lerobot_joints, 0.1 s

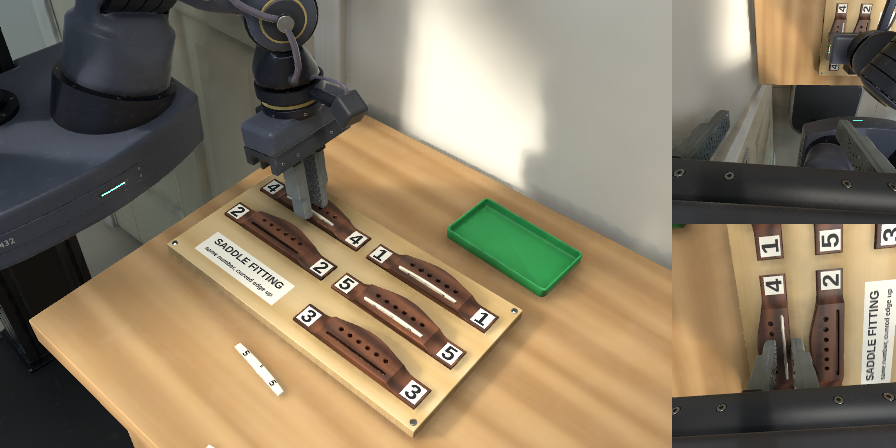R joints -56 60 -9 80 -15 51 56, 408 187 857, 16 1 -99, 8 -100 0, 15. L joints -1 -10 1 95 -20 96 0, 315 317 1130, 0 0 -100, 0 -100 0, 110. Torso joints 460. Camera 847 -192 1383, -52 49 -70, 69 72 0
{"right_j1.pos": -56.4, "right_j2.pos": 60.3, "right_j3.pos": -8.7, "right_j4.pos": 79.8, "right_j5.pos": -15.3, "right_j6.pos": 50.6, "right_j7.pos": 56.1, "right_grip.pos": 14, "left_j1.pos": -0.8, "left_j2.pos": -9.7, "left_j3.pos": 1.3, "left_j4.pos": 94.5, "left_j5.pos": -19.9, "left_j6.pos": 95.6, "left_j7.pos": 0.2, "left_grip.pos": 100, "t1.pos": 459.6}

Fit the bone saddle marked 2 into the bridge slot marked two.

{"right_j1.pos": -55.9, "right_j2.pos": 59.6, "right_j3.pos": -8.7, "right_j4.pos": 78.8, "right_j5.pos": -15.2, "right_j6.pos": 52.0, "right_j7.pos": 55.2, "right_grip.pos": 14, "left_j1.pos": -0.8, "left_j2.pos": -9.7, "left_j3.pos": 1.3, "left_j4.pos": 94.6, "left_j5.pos": -19.9, "left_j6.pos": 95.6, "left_j7.pos": 0.2, "left_grip.pos": 100, "t1.pos": 459.7}
